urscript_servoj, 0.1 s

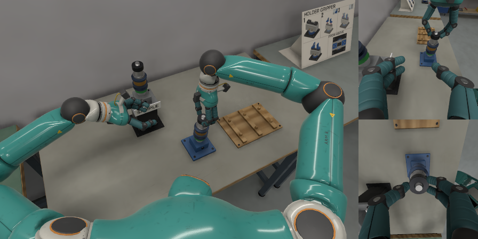R joints 101 50 -73 98 -77 93 45, 442 -92 196, -1 0 -100, -91 -42 1, 31, tips 0 -25 145, 12 24 146, -12 24 146. L joints 49 71 -26 127 -86 50 -95, 429 100 232, 35 -77 -53, -91 -42 0, 54, tips 0 36 146, 12 -34 146, -12 -35 147. Torso joints 484. Base. Camera -65 40 824, 62 -6 -78, -6 -100 3
servoj([1.7701, 0.8786, -1.2682, 1.7172, -1.3409, 1.6215, 0.7935]) # right
rq_move(192) # right
set_thumb([0.000, -0.025, 0.145]) # right
set_index([0.012, 0.024, 0.146]) # right
set_middle([-0.012, 0.024, 0.146]) # right
servoj([0.8578, 1.2396, -0.4621, 2.2172, -1.5087, 0.8644, -1.6584]) # left
rq_move(146) # left
set_thumb([0.000, 0.036, 0.146]) # left
set_index([0.012, -0.034, 0.146]) # left
set_middle([-0.012, -0.035, 0.147]) # left
set_torso([0.484])
set_base([0.000, 0.000, 0.0000])

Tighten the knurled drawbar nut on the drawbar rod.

servoj([1.7889, 0.8852, -1.2956, 1.7167, -1.3265, 1.5996, 1.2495]) # right
rq_move(222) # right
set_thumb([0.000, -0.004, 0.137]) # right
set_index([0.012, 0.009, 0.141]) # right
set_middle([-0.012, 0.009, 0.141]) # right
servoj([0.8575, 1.2391, -0.4625, 2.2162, -1.5084, 0.8643, -1.6595]) # left
set_middle([-0.012, -0.036, 0.147]) # left
set_base([0.000, 0.000, 0.0001])
